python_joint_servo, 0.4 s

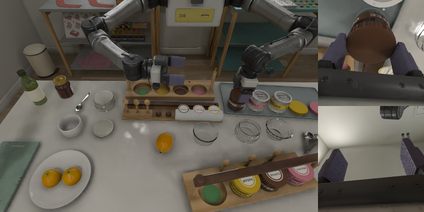R joints 75 45 -80 88 -10 42 -91, 596 -108 246, 10 100 0, -100 10 0, 94. L joints 80 37 -86 97 82 -89 148, 543 166 89, 0 0 -100, 100 -5 0, 77. Torso joints 382. Base. Camera 1133 -179 646, -68 -1 -74, -1 100 -1
right.servo_j([1.310, 0.785, -1.392, 1.541, -0.169, 0.734, -1.588])
right.gripper.move(0.094)
left.servo_j([1.398, 0.641, -1.501, 1.700, 1.426, -1.556, 2.578])
left.gripper.move(0.077)
torso.move(0.382)
base.move(0.000, 0.000, 0.000)

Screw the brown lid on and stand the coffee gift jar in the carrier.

right.servo_j([1.311, 0.788, -1.393, 1.547, -0.169, 0.731, -1.586])
left.servo_j([1.414, 0.647, -1.545, 1.709, 1.440, -1.523, 1.977])
left.gripper.move(0.067)
torso.move(0.381)
